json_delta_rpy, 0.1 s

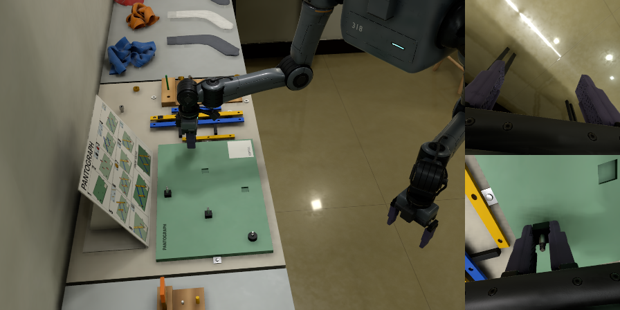R 422 -434 62, 0 -1 -100, 67 75 -1, 21. L 242 308 128, 0 0 -100, 0 100 0, 94. Base. Camera 1179 676 1220, -48 -56 -67, -76 65 0

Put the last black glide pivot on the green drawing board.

{"right": {"position": {"x": 5.3, "y": 22.1, "z": 0.1}, "rotation": {"roll": 0.0, "pitch": -0.1, "yaw": 1.3}, "grip": 0.00}}
